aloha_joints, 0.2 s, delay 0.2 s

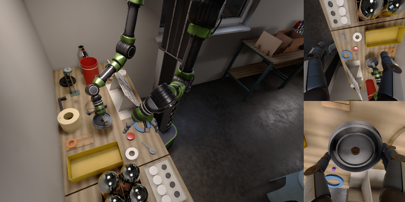R joints -12 9 63 43 -66 91, 488 -67 91, -1 0 -100, -10 -100 0, 117, tips 0 -65 146, 12 69 147, -12 69 147. L joints 19 2 123 31 -97 139, 473 294 390, 0 0 -100, 83 -56 0, 126, tips 0 75 145, 12 -74 147, -12 -74 147. Torso joints 798. Base. Camera 766 570 1041, -52 -42 -74, -72 69 11
[0.327, 0.035, 2.155, 0.545, -1.702, 2.426, 1.00, 0.000, 0.075, 0.145, 0.012, -0.074, 0.147, -0.012, -0.074, 0.147, -0.203, 0.155, 1.105, 0.745, -1.148, 1.593, 0.93, 0.000, -0.065, 0.146, 0.012, 0.069, 0.147, -0.012, 0.069, 0.147, 0.798, 0.000, 0.000, 0.000]

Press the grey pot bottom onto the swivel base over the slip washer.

[0.327, 0.035, 2.155, 0.544, -1.701, 2.426, 1.00, 0.000, 0.075, 0.145, 0.012, -0.074, 0.147, -0.012, -0.074, 0.147, 0.042, 0.045, 1.441, 0.669, -1.538, 1.461, 0.81, 0.000, -0.022, 0.147, 0.012, 0.032, 0.151, -0.012, 0.032, 0.151, 0.798, 0.000, 0.000, 0.000]
